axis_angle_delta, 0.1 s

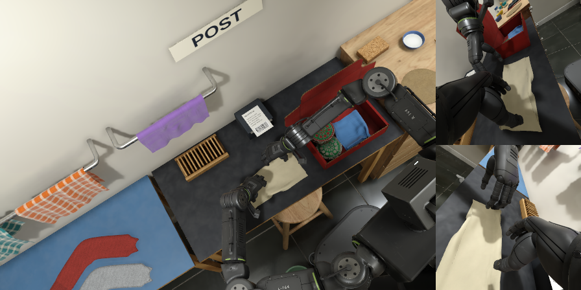R 508 72 81, -4 1 -100, 60 80 -2, 55, tips 12 6 105, 18 73 106, 3 73 105, -11 73 102, -23 75 92. L 471 203 81, -4 0 -100, -26 96 1, 55, tips 13 -6 105, 18 -73 105, 3 -73 105, -11 -73 102, -23 -75 92. Base. Camera 138 340 1502, 38 -10 -92, -67 -72 -19

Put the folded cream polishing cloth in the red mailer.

right position: 0.1 0.8 0.1; rotation: 0.04 -0.10 0.99 10.1; gripper: 5.7; thumb: 0.0 -0.1 0.0; index: 0.0 0.1 0.0; middle: 0.0 0.1 0.0; ring: 0.0 0.1 0.0; little: 0.0 0.1 0.0
left position: -1.2 -1.2 0.0; rotation: -0.06 -0.09 -0.99 10.6; gripper: 5.6; thumb: 0.0 0.1 0.0; index: 0.0 0.0 0.0; middle: 0.0 0.0 0.0; ring: 0.0 -0.1 0.0; little: 0.0 -0.1 0.0
